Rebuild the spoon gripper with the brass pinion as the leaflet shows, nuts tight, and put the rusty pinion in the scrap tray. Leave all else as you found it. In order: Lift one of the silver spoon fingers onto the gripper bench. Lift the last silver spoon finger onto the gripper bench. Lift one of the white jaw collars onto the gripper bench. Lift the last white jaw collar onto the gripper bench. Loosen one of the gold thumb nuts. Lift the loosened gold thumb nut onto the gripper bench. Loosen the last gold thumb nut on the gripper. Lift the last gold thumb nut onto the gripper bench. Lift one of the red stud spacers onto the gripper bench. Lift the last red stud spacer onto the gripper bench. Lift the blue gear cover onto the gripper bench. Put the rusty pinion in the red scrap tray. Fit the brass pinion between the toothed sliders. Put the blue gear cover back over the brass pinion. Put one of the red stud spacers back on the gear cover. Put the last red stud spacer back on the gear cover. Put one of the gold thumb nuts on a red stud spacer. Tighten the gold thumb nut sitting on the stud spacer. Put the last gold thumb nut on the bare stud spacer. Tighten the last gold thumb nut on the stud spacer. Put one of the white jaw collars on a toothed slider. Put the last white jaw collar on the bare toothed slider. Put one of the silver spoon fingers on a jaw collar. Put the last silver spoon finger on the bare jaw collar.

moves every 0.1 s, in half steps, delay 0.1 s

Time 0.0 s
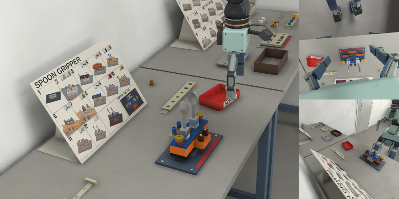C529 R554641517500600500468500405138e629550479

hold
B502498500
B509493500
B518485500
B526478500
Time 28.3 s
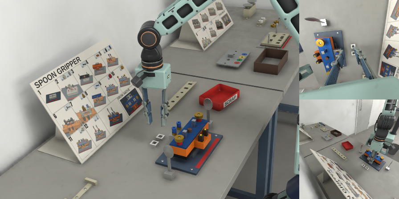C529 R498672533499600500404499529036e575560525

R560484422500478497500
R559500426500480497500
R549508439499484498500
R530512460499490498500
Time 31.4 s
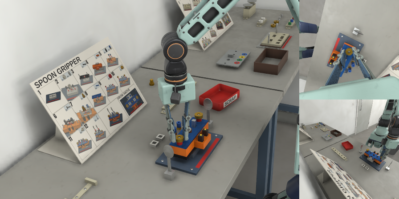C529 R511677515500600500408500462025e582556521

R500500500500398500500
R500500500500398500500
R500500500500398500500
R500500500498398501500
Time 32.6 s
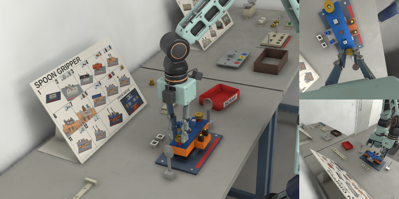C529 R511677515500600500591500458025e582558535

R500500500500398500500
R500500500500396500500
R500500500500396500500
R499500498500398500500
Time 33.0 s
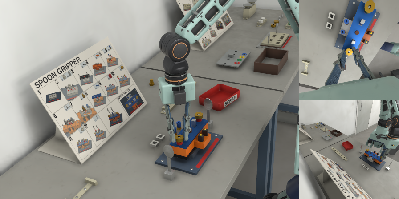C529 R511677515500600500594500533025e581561542

R499498498499396498500
R500498497499396498500e492524548
R500498497498396501500
R499498498498404501500
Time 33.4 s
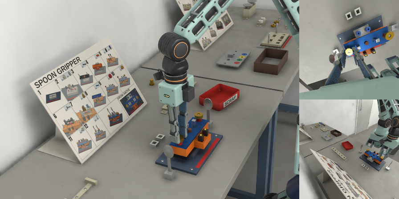C529 R512677515500600501544499590025e580565551

R499498498498440501500
hold
hold
hold
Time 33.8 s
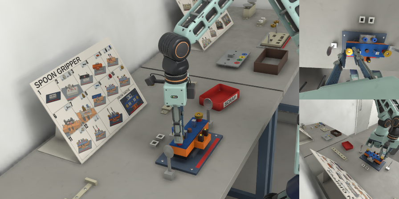C529 R511677515500600501519499598025e579567554

R500500500500500500500
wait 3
R500500500500500500510
R500500500500500500507
hold
hold
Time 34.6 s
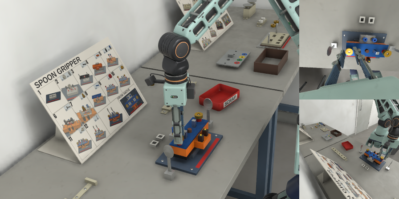C529 R511677515500600501519499598032e579567554

R500500500500516500500
R500500500499556498500
R502500499499590498500
R502500499500602500500
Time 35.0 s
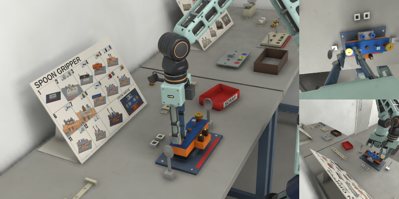C529 R511677515500600500545500589032e579566552

R500498500500602500500
R500498500500606500500
R500500500500604500500
R500500500502602499500
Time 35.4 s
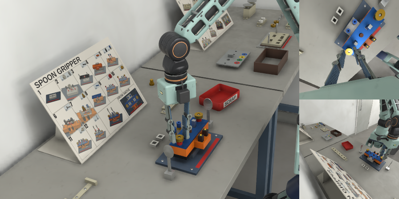C529 R511677515500600500598500522032e581560540

R498500501502604499500
R500500500500604500500
R500500500500606500500e504492476
R500500500500604500500
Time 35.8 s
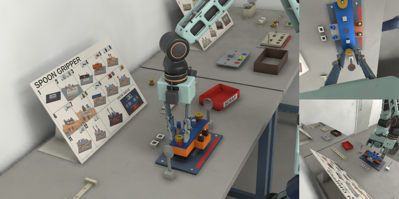C529 R511677515500600500584500446032e582558533

R500500500500602500500
R500500500502604499500
R500500500502604499500
R500500500500606500500
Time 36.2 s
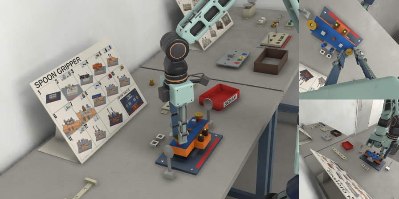C529 R511677515500600500522500403032e582557528

R501500502500604500500
R500500500500604500500
R500500500500604500500
R500500500500604500500
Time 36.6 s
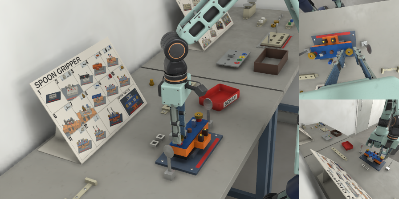C529 R511677515500600500446500416032e582556523

R500500500500602500500
R500500500500604500500e500498490
R501500502500604500500
R500500503500606500500
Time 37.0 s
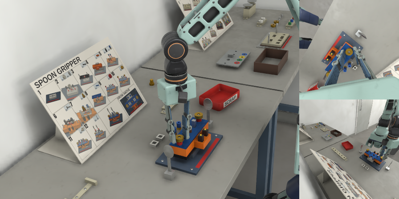C529 R511677515500600500402500478032e582555521

R499500498502604499500
R499500498502604499500
R500500500500604500500
R501500502500604500500
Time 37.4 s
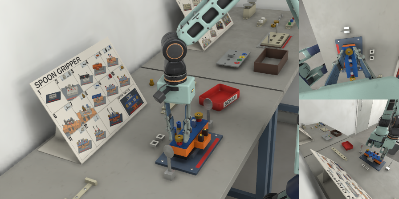C529 R511677515500600500415500553032e582555517

R500500500500588500500
R500500500500548500500
hold
hold
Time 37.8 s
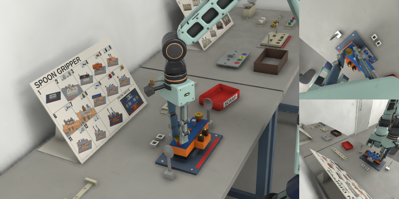C529 R511677515500600500444500583032e582555515

hold
R500500500500500500486
hold
hold
hold
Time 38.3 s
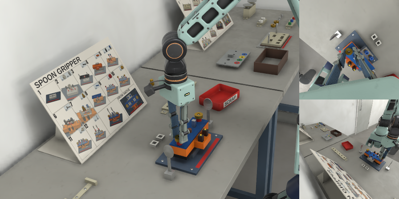C529 R511677515500600500444500583025e582555515

hold
hold
R500500500501484502490
R500500500501444502500
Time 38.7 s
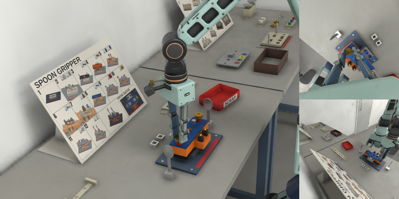C529 R511677515500600500444500583025e582555515

R500500500500410500500
R500500500500398500500
R500500500500396500500
R500500500500394500500e501502523
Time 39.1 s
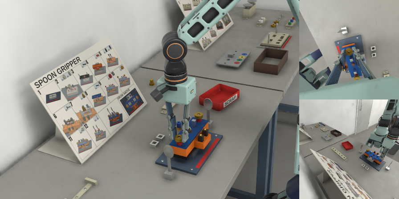C529 R511677515500600500408500540025e582555517

R500500500500396500500
R502500499500396500500
R502500499500398500500
R502500499500396500500
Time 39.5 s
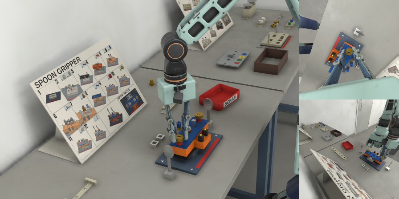C529 R511677515500600500412500453025e582556522

R500500500500396500500
R500500500500396500500
R500500500499394498500
R500500500499396498500
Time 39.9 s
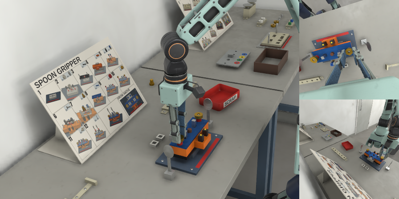C529 R511677515500600501470500405025e582556525

R501500502500396500500
R501500502498398501500
R501498502500394500500e500506528
R501498502500394500500
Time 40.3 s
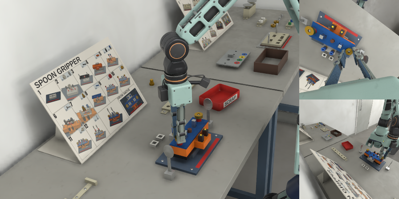C529 R511677515500600500537500407025e582557528

R501498502500396500500
R501500502500394500500
R500498500500394500500
R498498501500396500500
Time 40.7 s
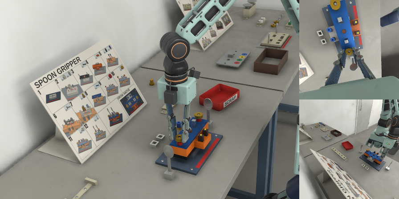C529 R511677515500600500596500471025e582559536

R498498501500396500500
R498498501500396500500
R500498500500398500500e494518543
R500498500500396500500
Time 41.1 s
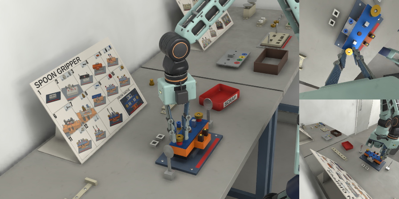C529 R511677515500600501589500546025e581562544

R500498500499396498500
R500498500499396498500
R499498498497412500500
R499498498498450501500
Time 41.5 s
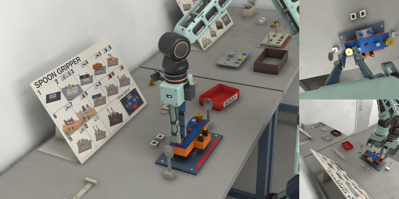C529 R511677515500600501539499592025e580565551

hold
hold
R500500500500500500500
hold
hold
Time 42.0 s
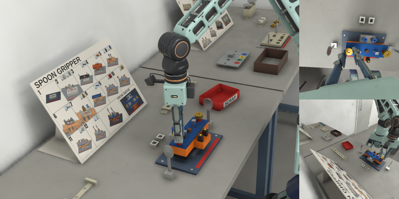C529 R511677516500600501518499598025e579567554

hold
R500500500500500500510
R500500500500500500507
hold
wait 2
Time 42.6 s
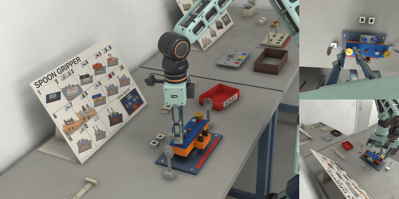C529 R511677516500600501518499598032e579567554

R500500500500528500500
R500500497500572500500
R500498497500598500500
R500498500500602500500
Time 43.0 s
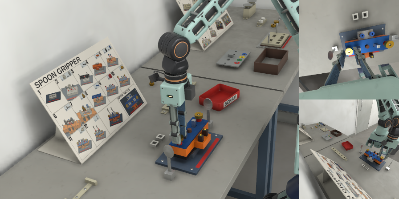C529 R511677515500600500559500581032e580564548

R501500502500602500500
R500500500500606500500
R500500500500604500500
R498500501500606500500
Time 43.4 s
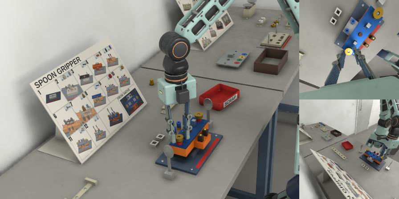C529 R511677515500600500599500516032e581560539

R500500500500604500500
R500498500500604500500
R500500500502604499500
R500500500502604499500e499496480
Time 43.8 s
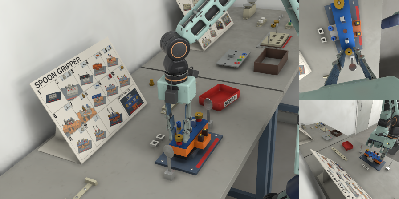C529 R511677515500600500582500442032e582557532

R500500500500606500500
R501500502500604500500
R500500500500602500500
R500500500500604500500
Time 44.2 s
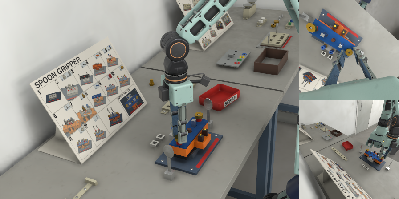C529 R511677515500600500526500403032e582557529

R500500500500604500500
R500500500500604500500
R498500501500604500500
R500500500500604500500
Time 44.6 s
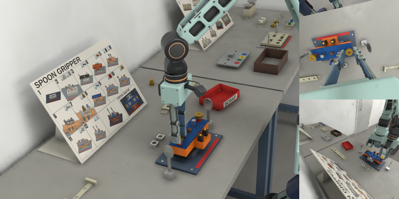C529 R511677515500600500442500419032e582556523

R500500500500604500500
R500500500500604500500
R500500500500604500500
R500500500500606500500
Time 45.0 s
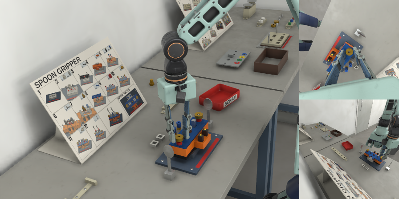C529 R511677515500600500401500484032e582555519

R500500500500602500500e499500493
R500500500500604500500
R501500502500606500500
R500500500500604500500
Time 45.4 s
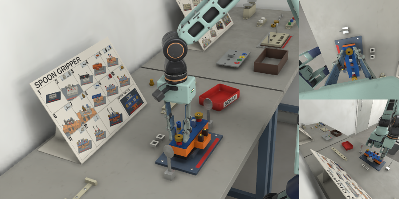C529 R511677515500600500414500550032e582555518

R500500500500576500500
R500500500500534500500
hold
hold
